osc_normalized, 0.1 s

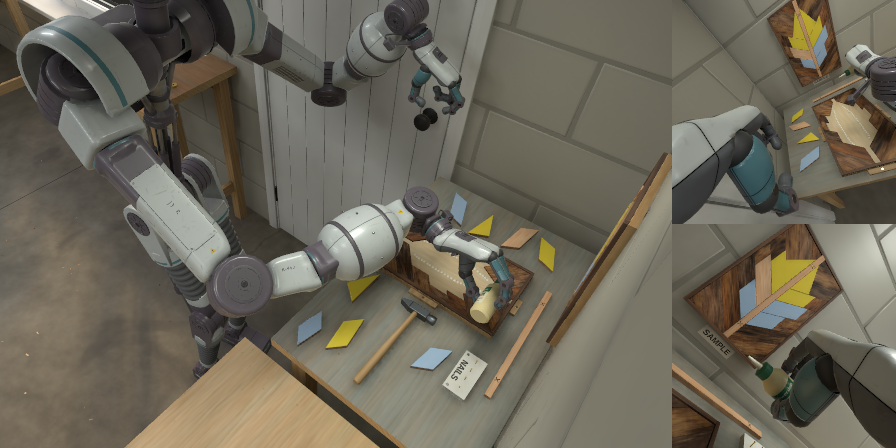R 835 -2 1016, 56 -45 -69, 74 -10 66, 37, tips 22 27 153, 30 84 154, 6 85 154. L 535 392 1167, 0 0 -100, -100 0 0, 28, tips 24 -25 133, 25 -92 135, 8 -55 93. Base. Camera 804 -719 1897, -30 62 -73, 89 46 3

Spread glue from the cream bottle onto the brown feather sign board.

[0.004, -0.046, 0.008, 0.092, -0.069, -0.012, 0.63, 0.000, 0.000, 0.000, 0.000, 0.000, 0.000, 0.000, 0.000, 0.000, 0.000, 0.000, 0.000, 0.000, 0.000, 0.000, 0.53, 0.000, 0.000, 0.000, 0.000, 0.000, 0.000, 0.000, 0.000, 0.000, 0.000, 0.000, 0.000]
